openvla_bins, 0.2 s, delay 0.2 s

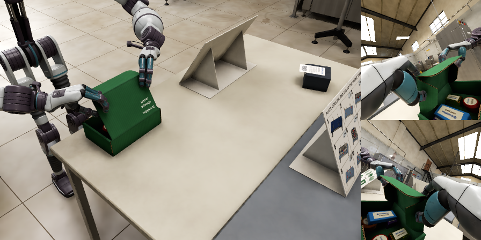R -283 -37 1063, 66 44 61, 75 -48 -46, 30, tips 21 34 152, 30 84 154, 6 86 153. L -141 -142 1187, -8 99 -7, -15 6 99, 26, tips 22 -37 152, 30 -82 154, 6 -84 153. Base. Camera 1618, 0 -77 -63

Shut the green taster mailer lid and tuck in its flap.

122 132 136 121 128 113 60 128 127 128 128 128 128 128 128 128 124 132 138 120 141 126 59 128 127 128 128 129 128 128 130 128 128 128 128
